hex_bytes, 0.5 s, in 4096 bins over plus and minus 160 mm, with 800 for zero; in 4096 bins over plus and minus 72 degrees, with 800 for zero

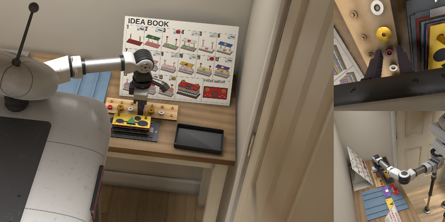R 6 1407 1473, 0 100 0, -9 0 -100, 28. Base. Camera 1434, 5 69 72, 100 -7 0

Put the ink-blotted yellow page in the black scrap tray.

7E488447880080080061A800800800
